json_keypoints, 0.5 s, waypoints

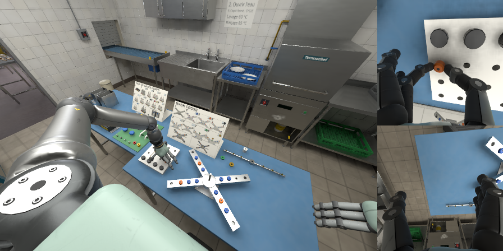R 397 -322 335, 0 0 -100, 0 100 0, 126, tips 0 -75 145, 23 74 147, 0 74 147, -23 74 147. L 434 399 44, 0 -18 -98, 7 98 -18, 17, tips 0 16 143, 23 -77 145, 0 -19 148, -23 -77 145. Base. Head 30 43. Camera 126 42 784, 63 37 -69, 50 -86 0
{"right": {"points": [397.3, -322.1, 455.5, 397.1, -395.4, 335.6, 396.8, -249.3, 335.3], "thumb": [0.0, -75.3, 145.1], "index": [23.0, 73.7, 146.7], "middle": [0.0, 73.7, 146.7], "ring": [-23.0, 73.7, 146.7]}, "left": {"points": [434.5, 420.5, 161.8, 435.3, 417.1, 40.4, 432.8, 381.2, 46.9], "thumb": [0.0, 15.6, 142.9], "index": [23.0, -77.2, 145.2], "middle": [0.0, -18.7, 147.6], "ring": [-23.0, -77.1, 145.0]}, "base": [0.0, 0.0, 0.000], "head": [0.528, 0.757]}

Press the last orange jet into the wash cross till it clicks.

{"right": {"points": [396.9, -322.3, 455.4, 396.7, -395.7, 335.6, 396.7, -249.6, 335.2], "index": [23.0, 73.6, 146.8], "middle": [0.0, 73.6, 146.7], "ring": [-23.0, 73.6, 146.7]}, "left": {"points": [434.7, 420.5, 155.7, 435.2, 409.7, 35.7, 433.7, 388.6, 39.5], "thumb": [0.0, 8.9, 140.3], "index": [23.0, -78.2, 145.2], "middle": [0.0, -7.2, 144.1], "ring": [-23.0, -77.7, 144.9]}, "base": [-0.2, -0.1, 0.000]}
